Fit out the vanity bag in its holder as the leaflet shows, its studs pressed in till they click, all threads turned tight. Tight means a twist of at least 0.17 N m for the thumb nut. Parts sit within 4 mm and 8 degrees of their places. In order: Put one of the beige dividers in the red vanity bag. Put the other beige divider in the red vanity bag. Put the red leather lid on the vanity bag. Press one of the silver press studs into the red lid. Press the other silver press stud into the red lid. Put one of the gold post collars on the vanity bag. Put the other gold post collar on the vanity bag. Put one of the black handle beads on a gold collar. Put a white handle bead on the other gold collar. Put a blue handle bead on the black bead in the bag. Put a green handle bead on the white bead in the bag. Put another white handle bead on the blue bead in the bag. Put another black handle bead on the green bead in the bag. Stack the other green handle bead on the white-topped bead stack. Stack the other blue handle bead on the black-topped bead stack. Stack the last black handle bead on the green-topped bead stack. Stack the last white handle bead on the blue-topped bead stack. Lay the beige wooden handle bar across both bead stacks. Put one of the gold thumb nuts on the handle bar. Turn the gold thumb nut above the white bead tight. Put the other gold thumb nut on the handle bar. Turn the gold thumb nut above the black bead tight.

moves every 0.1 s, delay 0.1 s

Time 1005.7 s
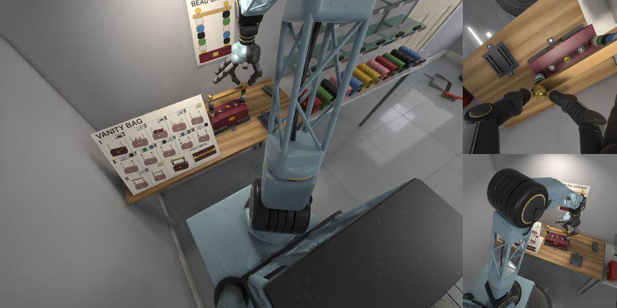C560 R516642430500600500400500495030t500472675i530624657m500526678r470624657e534509335

R500500499500454500500
R500499500500454500500
R500500500500455500500
R500500500500455501500
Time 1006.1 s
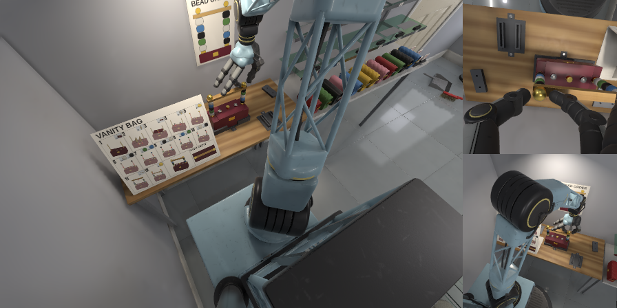C560 R516642430500600500425500434030t500472675i530624657m500526678r470624657e538510335

R500500500500455500500
R500499500500469500500
hold
R500500500500498500500
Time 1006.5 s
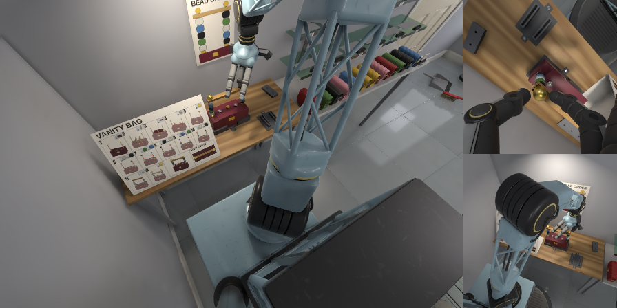C560 R516642430500600500467500406030t500472675i530624657m500526678r470624657e541510336

hold
Rm500499500
R500500500500501500500t500503501m500495500
R500501500500502500500t500504501
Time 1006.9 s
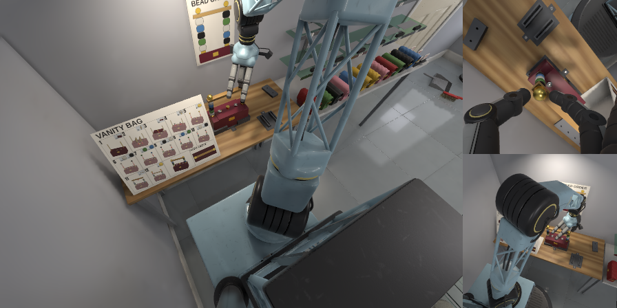C560 R516642430500600500468500405029t500473675i530624657m500525678r470624657e541510336

R500502500500504500500m500495500
R500502499500505500500t500505500m500495500
R500501500500507500500t500506500m500499500
R500500500500510500500t500503499m500496499
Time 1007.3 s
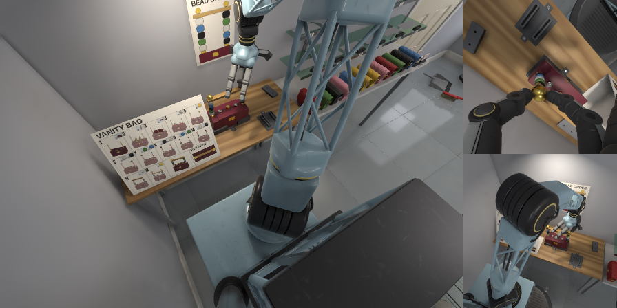C560 R516642430500600500461500408021t500477676i530624657m500520678r470624657e541510336

R500500500500518500500t500513495i500498502m500480492r500496504
R499500500500528500500t500522490i500494505m500465483r500493506
R499500500500537500500t500527487i500491508m500459477r500493506
R500500500500542500500i500491507r500492506
